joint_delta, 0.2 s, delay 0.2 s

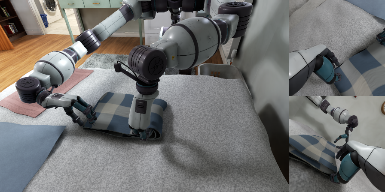R joints 109 37 -53 42 131 -83 -93, 965 -297 46, 11 52 -85, 6 85 53, 66, tips 22 14 153, 30 101 154, 6 102 155. L joints 135 9 -93 52 86 -80 40, 972 -38 87, -45 2 -89, -89 4 45, 31, tips 21 -32 153, 30 -84 155, 5 -84 154. Torso joints 125. Camera 1357 72 544, -75 -20 -63, -22 98 -5

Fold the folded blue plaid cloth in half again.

R500500500499500500500501t500500500i500499500m500500500 L517508507517482505511528t501515500i500486500m500486500
